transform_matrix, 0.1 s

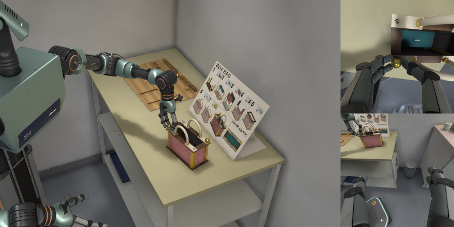R 412 -152 216, 50 71 -50, 82 -58 0, 126, tips 0 -75 146, 12 74 147, -12 74 147. L 434 442 138, 10 -6 -99, 86 -49 11, 18, tips 0 18 145, 12 -17 146, -12 -17 146. Base. Camera 935 -774 1251, -30 73 -62, 92 39 1
right matrix: 0.293 0.815 0.500 0.412 0.406 -0.579 0.707 -0.152 0.866 -0.004 -0.500 0.216; gripper: 0.126; thumb: 0.000 -0.075 0.146; index: 0.012 0.074 0.147; middle: -0.012 0.074 0.147
left matrix: 0.495 0.864 0.095 0.434 0.869 -0.492 -0.059 0.442 -0.004 0.112 -0.994 0.138; gripper: 0.018; thumb: 0.000 0.018 0.145; index: 0.012 -0.017 0.146; middle: -0.012 -0.017 0.146
base: 0.000 0.000 0.000

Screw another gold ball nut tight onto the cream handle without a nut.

right matrix: 0.293 0.815 0.500 0.411 0.407 -0.579 0.706 -0.152 0.865 -0.003 -0.501 0.216
left matrix: 0.449 0.889 0.089 0.434 0.894 -0.446 -0.053 0.442 -0.008 0.103 -0.995 0.137; gripper: 0.014; thumb: 0.000 0.014 0.144; index: 0.012 -0.014 0.145; middle: -0.012 -0.015 0.145
